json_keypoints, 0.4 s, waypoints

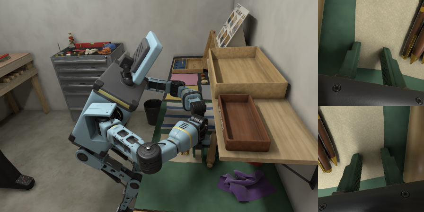R 540 -227 13, 0 0 -100, 100 -1 0, 30. L 540 -89 13, 1 0 -100, -100 4 -1, 31. Base. Camera 511 -1073 833, -15 84 -52, 99 13 -8
{"right": {"points": [539.9, -227.6, 133.1, 515.3, -227.0, 13.0, 565.5, -227.6, 13.2]}, "left": {"points": [539.3, -89.2, 133.3, 514.5, -88.0, 13.1, 565.8, -89.8, 13.5]}, "base": [0.0, 0.0, 0.000]}

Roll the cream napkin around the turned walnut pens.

{"right": {"points": [539.9, -227.6, 131.1, 515.4, -227.3, 11.3, 562.6, -227.8, 10.9]}, "left": {"points": [539.5, -89.2, 131.2, 516.6, -88.0, 11.1, 563.9, -89.6, 11.4]}, "base": [-0.1, 0.0, 0.000]}
